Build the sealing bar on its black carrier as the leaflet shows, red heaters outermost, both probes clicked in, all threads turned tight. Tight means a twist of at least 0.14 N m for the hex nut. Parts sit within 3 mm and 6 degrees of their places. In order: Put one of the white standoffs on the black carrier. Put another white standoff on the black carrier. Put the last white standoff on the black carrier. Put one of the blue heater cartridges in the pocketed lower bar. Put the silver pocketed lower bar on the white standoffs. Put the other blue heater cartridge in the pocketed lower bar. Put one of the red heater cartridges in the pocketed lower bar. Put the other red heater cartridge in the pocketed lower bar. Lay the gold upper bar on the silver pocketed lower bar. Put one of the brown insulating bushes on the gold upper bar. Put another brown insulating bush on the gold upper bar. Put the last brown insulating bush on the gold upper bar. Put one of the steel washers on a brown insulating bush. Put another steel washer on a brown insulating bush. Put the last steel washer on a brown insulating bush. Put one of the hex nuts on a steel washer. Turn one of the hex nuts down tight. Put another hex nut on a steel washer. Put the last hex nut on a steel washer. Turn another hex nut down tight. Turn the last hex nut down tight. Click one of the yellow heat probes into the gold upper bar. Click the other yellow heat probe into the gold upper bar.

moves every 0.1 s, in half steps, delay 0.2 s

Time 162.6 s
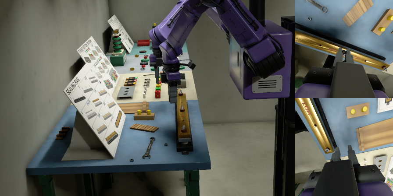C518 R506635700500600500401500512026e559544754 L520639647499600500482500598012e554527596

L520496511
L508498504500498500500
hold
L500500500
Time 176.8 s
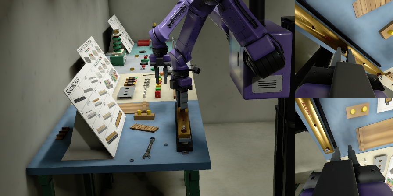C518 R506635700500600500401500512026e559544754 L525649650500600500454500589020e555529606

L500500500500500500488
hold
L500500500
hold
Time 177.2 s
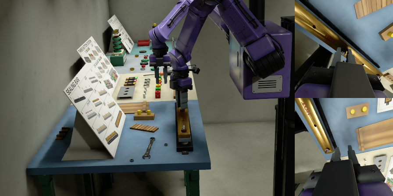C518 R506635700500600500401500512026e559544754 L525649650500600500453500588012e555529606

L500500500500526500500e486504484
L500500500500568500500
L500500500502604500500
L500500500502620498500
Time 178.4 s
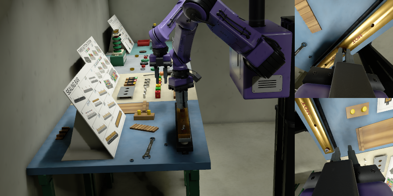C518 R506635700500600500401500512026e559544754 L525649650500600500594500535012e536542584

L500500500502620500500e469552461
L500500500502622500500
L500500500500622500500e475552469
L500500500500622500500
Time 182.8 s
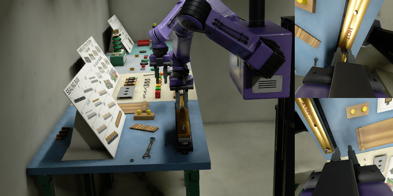C518 R506635700500600500401500512026e559545754 L525649650500600500597500523020e536543584

L500500500500380500500
L500500500502380500500
L500500500500380500500e541466545
L500498500500380500500
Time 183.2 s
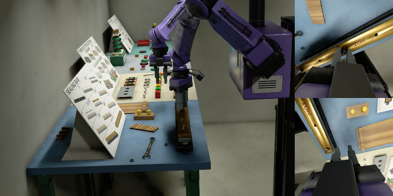C518 R506635700500600500401500512026e559545754 L525649650500600500550500586020e544535593

L500498500500380500500
L500500498500386500500
L500500500500424500500
L500500500
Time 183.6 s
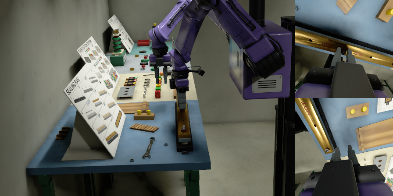C518 R506635700500600500401500512026e559544754 L525649650500600500473500596020e552530602

L500500500500494500500
hold
L500500498500500500488
hold
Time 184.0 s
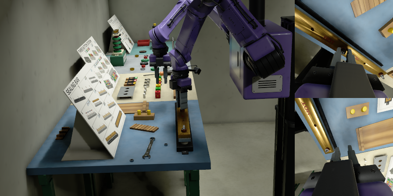C518 R506635700500600500401500512026e559544754 L525649650500600500459500591020e554529604

hold
hold
L500500502500508500500e492502490
L500500502500546500500
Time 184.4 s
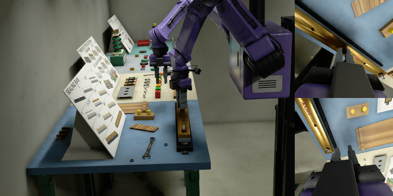C518 R506635700500600500401500512026e559544754 L525649650500600500459500591012e554529604

L500500502500588500500
L500500502502614500500
L500500500502620498500e451528445
L500500500500620498500
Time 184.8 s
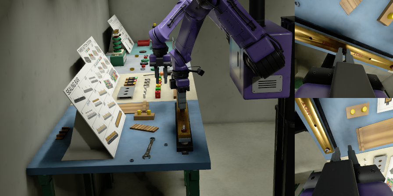C518 R506635700500600500401500512026e559544754 L525649650500600500505500600012e549532599

L500500500500620498500e451538445
L500500500500620500500
L500500500502620500500e457546449
L500500500502620500500
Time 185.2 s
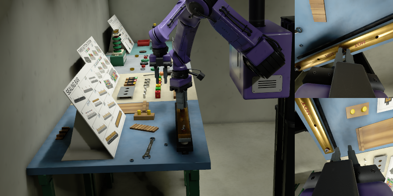C518 R506635700500600500401500512026e559544754 L525649650500600500569500573012e542536591

L500500500500620498500e461550455
L500500500500620500500
L500500500500620500500e469552463
L500500500500620500500
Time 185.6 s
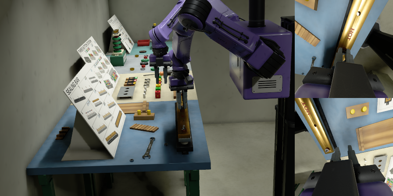C518 R506635700500600500401500512026e559544754 L525649650500600500600500491012e533547581

L500500500500620500500
L500500500500620500500e477550473
L500500500500620500500
L500500500500622498500
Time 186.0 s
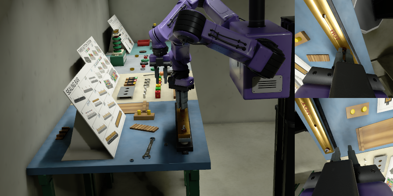C518 R506635700500600500401500512026e559545754 L525649650500600499570500429012e529554576

L500500500500622498500e485548478
L498500500500620498500
L498500500502620500500e487554480
L498500502502620500500
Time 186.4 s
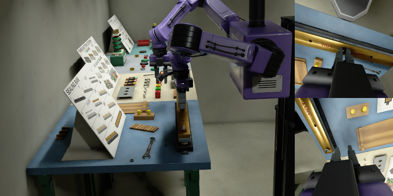C518 R506635700500600500401500512026e559544754 L525649650500600499496499400012e526563572

L498500502502620500500e492548484
L498500502502620500500
L500500502502620500500e496544486
L500500502502620500500e496548492
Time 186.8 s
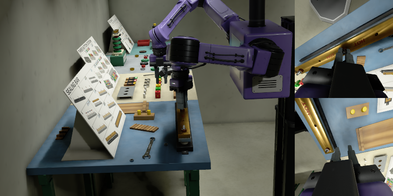C518 R506635699500600500401500512026e559544754 L525649649500600499419500441012e523575568

L500500502500614500500
L500500502500576500500
L500500502500534500500
hold
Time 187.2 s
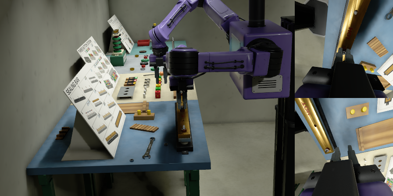C518 R506635699500600500401500512026e559544754 L525649649500600500400500503012e523581567

hold
hold
L500500502500500500510
L500500502500500500508
hold
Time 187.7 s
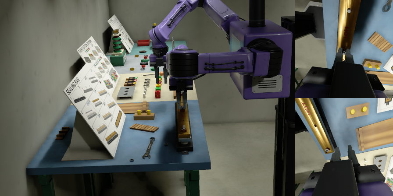C518 R506635699500600500401500512026e559544754 L525649649500600500401500511012e523582567

hold
L502500500502476500500
L502500500502432500500e502482502
L500498500500396500500
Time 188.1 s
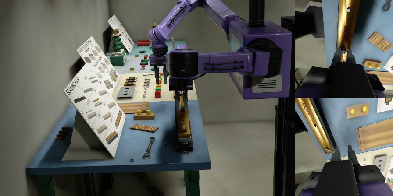C518 R506635700500600500401500512026e559544754 L525649650500600500401500511020e523582567

L500498500500382500500e504458510
L500498500500380500500
L502500500500380500500e506458510
L500500500500378500500
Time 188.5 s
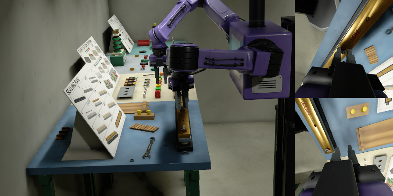C518 R506635700500600500401500512026e559545754 L525649650500600500410500456020e523576568

L500500500500378500500e508458514
L500498500500380500500
L500498500500380500500e510458514
L500500500500380500500
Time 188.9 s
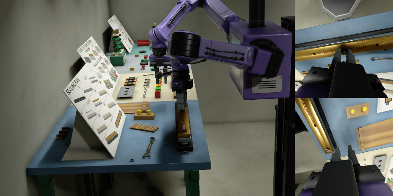C518 R506635700500600500401500512026e559545754 L525649650500600500480500402020e525565571

L500500500500380500500
L500500498500380500500e517454522
L500500500500380500500
L502500500500378498500
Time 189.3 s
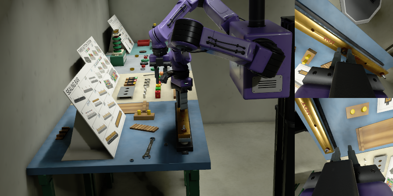C518 R506635700500600500401500512026e559544754 L525649650500600500556500417020e528556575

L500498500500378500500e525452529
L500498500500380500500
L500500498500380500500
L500500500500380500500e533456537
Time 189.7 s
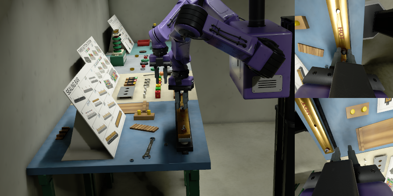C518 R506635700500600500401500512026e559544754 L525649650500600500597500474020e531549579

L500498500500380500500
L500498500500380500500
L500500500500380500500e539460545
L500500500500380500500
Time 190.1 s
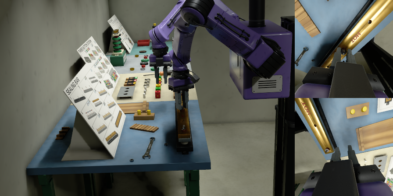C518 R506635700500600500401500512026e559545754 L525649650500600500586500552020e538541586

L500500500500380500500
L500500500500380500500
L500500500502380500500e543478545
L500498500502404500500
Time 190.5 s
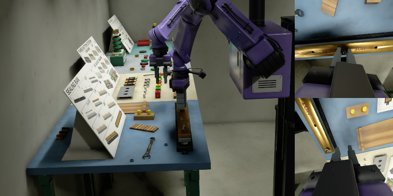C518 R506635700500600500401500512026e559544754 L525649650500600500522500598020e546533596

L500498498500448500500
L500500498500482500500
hold
L500500500
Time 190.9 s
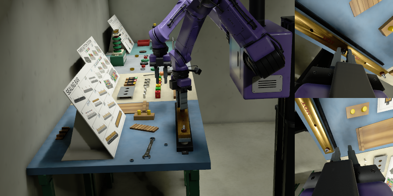C518 R506635700500600500401500512026e559544754 L525649650500600500460500592020e553530603

hold
L500500500500502500486
L500500500
hold
hold
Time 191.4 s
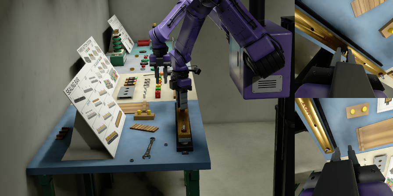C518 R506635700500600500401500512026e559544754 L525649650500600500460500591012e553530603

L500500500500524500500
L500500500500566500500
L500500500500602500500e459520455
L500500500500618500500
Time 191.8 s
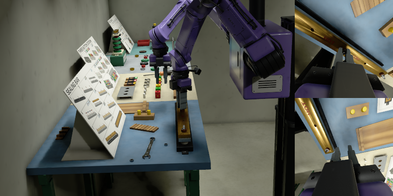C518 R506635700500600500401500512026e559544754 L525649650500600500469500595012e551530601

L500500500500620498500
L500500500500620498500e451538447
L500500500500620498500
L500500500500620500500
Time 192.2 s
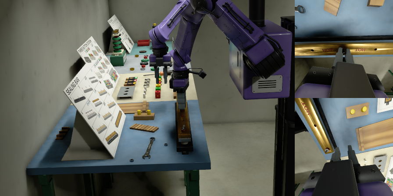C518 R506635700500600500401500512026e559544754 L525649650500600500535500594012e545534594

L500500500500620500500e459546453
L500500500500620500500
L500500500500620498500
L500500500500622498500e469552461
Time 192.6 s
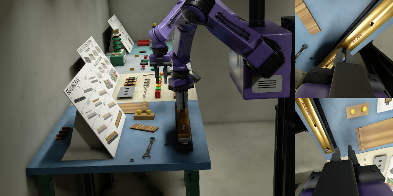C518 R506635700500600500401500512026e559544754 L525649650500600500595500530012e534544583

L500500500500622498500
L500500500500620500500e473552467
L500500500500620500500
L500500500500620500500
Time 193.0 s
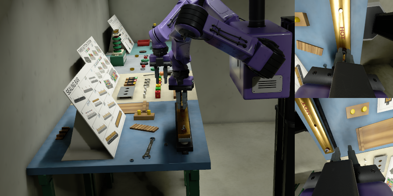C518 R506635700500600500401500512026e560545754 L525649650500600499592500461012e530552578

L500500500500620498500e483550474
L500500500500620498500
L500500500502620500500
L498500500502620500500e487550480
